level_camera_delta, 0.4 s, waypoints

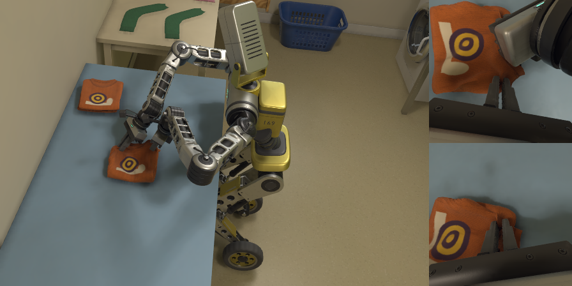R -242 1341 1312, -55 78 -28, -42 4 91, 9. L -110 1300 1286, -36 93 12, 31 0 95, 7. Base. Camera 1368, 7 70 71, 100 -10 0

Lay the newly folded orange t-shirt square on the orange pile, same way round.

R500492502499506499523 L500502500501500500499 B500500500
